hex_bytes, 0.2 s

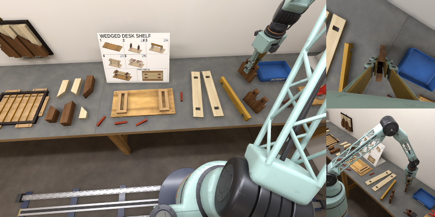R 550 686 700, 0 100 1, 92 0 40, 17. Base. Camera 780, 0 86 51, 100 0 0

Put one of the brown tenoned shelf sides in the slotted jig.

81C741650800800800F38800800800
